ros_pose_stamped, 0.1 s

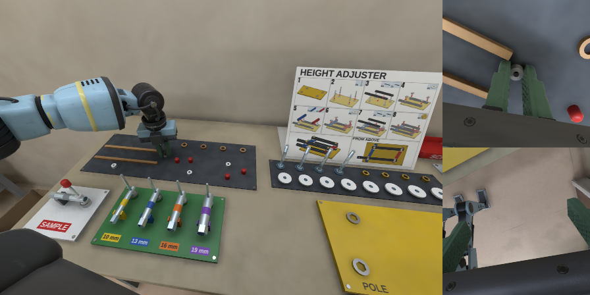R 322 -500 1098, 0 0 -100, 0 -100 0, 110. L 566 351 817, 0 -1 -100, 43 -90 1, 14. Base. Head 18 43. Camera 215 26 1245, 70 23 -68, 31 -95 0
right_pose: {position: {x: 0.3224, y: -0.5002, z: 1.0977}, orientation: {x: 1.000, y: -0.001, z: 0.001, w: 0.000}}
right_gripper: {position: 0.1100}
left_pose: {position: {x: 0.5662, y: 0.3511, z: 0.8169}, orientation: {x: 0.975, y: 0.223, z: -0.001, w: 0.005}}
left_gripper: {position: 0.0144}
base: {forward: 0.0000, left: 0.0000, turn_left: 0.000}
head: {pan: 0.318, tilt: 0.745}

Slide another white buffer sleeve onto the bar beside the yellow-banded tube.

right_pose: {position: {x: 0.3223, y: -0.5003, z: 1.0977}, orientation: {x: 1.000, y: -0.001, z: 0.001, w: 0.000}}
left_pose: {position: {x: 0.5642, y: 0.3510, z: 0.8224}, orientation: {x: 0.975, y: 0.223, z: -0.001, w: 0.005}}
left_gripper: {position: 0.0001}
base: {forward: -0.0001, left: 0.0001, turn_left: 0.000}
head: {pan: 0.316, tilt: 0.745}
